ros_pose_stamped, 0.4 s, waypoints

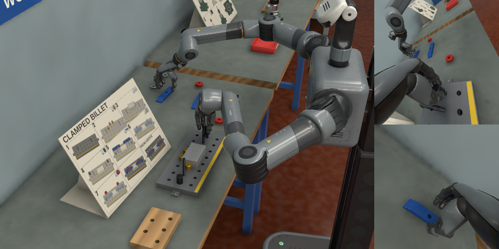R 706 -333 901, 0 -1 -100, 96 -28 0, 46, tips 17 16 123, 26 78 125, 6 78 125, -15 78 121. L 478 -10 928, 1 -2 -100, -33 94 -2, 13, tips 17 -33 123, 25 -62 124, 6 -62 124, -13 -56 121. Camera 266 1570 2025, 15 -81 -56, -98 -18 -1
right_pose: {position: {x: 0.7059, y: -0.3329, z: 0.9011}, orientation: {x: 0.799, y: 0.602, z: -0.003, w: 0.001}}
right_gripper: {position: 0.0458}
right_thumb: {thumb_x: 0.0170, thumb_y: 0.0158, thumb_z: 0.1231}
right_index: {index_x: 0.0264, index_y: 0.0780, index_z: 0.1245}
right_middle: {middle_x: 0.0056, middle_y: 0.0783, middle_z: 0.1246}
right_ring: {ring_x: -0.0154, ring_y: 0.0781, ring_z: 0.1209}
left_pose: {position: {x: 0.4782, y: -0.0097, z: 0.9278}, orientation: {x: -0.166, y: 0.986, z: -0.012, w: 0.002}}
left_gripper: {position: 0.0128}
left_thumb: {thumb_x: 0.0174, thumb_y: -0.0329, thumb_z: 0.1227}
left_index: {index_x: 0.0249, index_y: -0.0620, index_z: 0.1244}
left_middle: {middle_x: 0.0056, middle_y: -0.0624, middle_z: 0.1242}
left_ring: {ring_x: -0.0134, ring_y: -0.0565, ring_z: 0.1206}

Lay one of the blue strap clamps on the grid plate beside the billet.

right_pose: {position: {x: 0.7059, y: -0.3333, z: 0.9010}, orientation: {x: 0.799, y: 0.602, z: -0.003, w: 0.001}}
right_gripper: {position: 0.0462}
right_thumb: {thumb_x: 0.0171, thumb_y: 0.0155, thumb_z: 0.1231}
right_index: {index_x: 0.0263, index_y: 0.0783, index_z: 0.1245}
right_middle: {middle_x: 0.0056, middle_y: 0.0785, middle_z: 0.1246}
right_ring: {ring_x: -0.0158, ring_y: 0.0778, ring_z: 0.1209}
left_pose: {position: {x: 0.4790, y: -0.0104, z: 0.9091}, orientation: {x: -0.167, y: 0.986, z: -0.009, w: 0.002}}
left_gripper: {position: 0.0000}
left_thumb: {thumb_x: 0.0207, thumb_y: -0.0531, thumb_z: 0.1155}
left_index: {index_x: 0.0239, index_y: -0.0481, index_z: 0.1194}
left_middle: {middle_x: 0.0056, middle_y: -0.0549, middle_z: 0.1213}
left_ring: {ring_x: -0.0136, ring_y: -0.0564, ring_z: 0.1206}
